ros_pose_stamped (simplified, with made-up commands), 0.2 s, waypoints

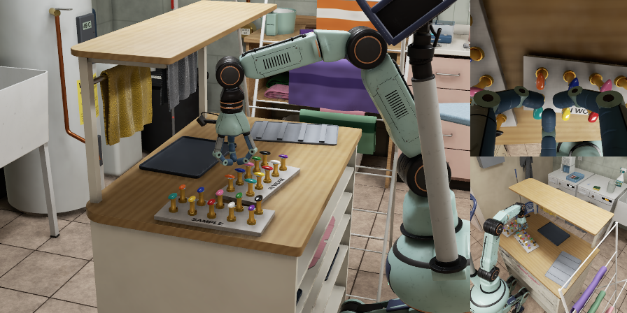R 457 154 940, -6 -1 -100, -56 -83 4, 14, tips 0 -15 132, 13 7 133, -13 7 133. Base. Camera -60 1735 1600, 29 -89 -36, -95 -31 0
pose: {position: {x: 0.4568, y: 0.1536, z: 0.9400}, orientation: {x: 0.956, y: -0.292, z: -0.026, w: 0.011}}
gripper: {position: 0.0136}
thumb: {thumb_x: 0.0000, thumb_y: -0.0149, thumb_z: 0.1321}
index: {index_x: 0.0126, index_y: 0.0073, index_z: 0.1326}
middle: {middle_x: -0.0129, middle_y: 0.0075, middle_z: 0.1327}
base: {forward: 0.0000, left: 0.0000, turn_left: 0.000}

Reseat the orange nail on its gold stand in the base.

pose: {position: {x: 0.4481, y: 0.1365, z: 0.9640}, orientation: {x: 0.956, y: -0.292, z: -0.018, w: 0.006}}
gripper: {position: 0.0486}
thumb: {thumb_x: 0.0000, thumb_y: -0.0339, thumb_z: 0.1361}
index: {index_x: 0.0336, index_y: 0.0193, index_z: 0.1406}
middle: {middle_x: -0.0339, middle_y: 0.0195, middle_z: 0.1407}
base: {forward: -0.0001, left: 0.0000, turn_left: 0.000}
